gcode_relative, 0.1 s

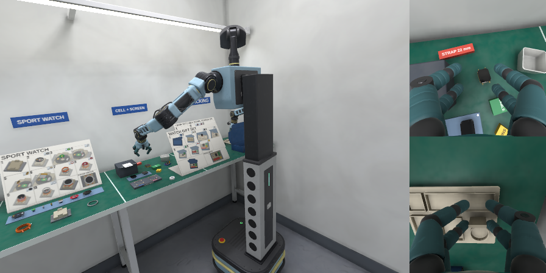R 471 -512 53, 10 -2 -99, -8 -100 1, 22, tips 19 -20 131, 19 19 131, -19 21 132, -19 -22 132. L 579 405 127, 60 -22 -77, -30 -95 4, 46, tips 19 31 131, 19 -31 131, -19 -31 131, -19 31 131. Base. Camera -662 972 506, 70 -67 -23, -70 -71 -8

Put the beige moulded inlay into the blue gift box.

T1 G91 G1 X-0.1 Y-0.1 Z5.4 A0.0 B0.0 C0.0 S22.7
T1 M100 (middle) 0.0 -1.3 -0.5
T2 G91 G1 X7.0 Y-7.7 Z-12.1 A0.5 B0.2 C4.0 S46.3
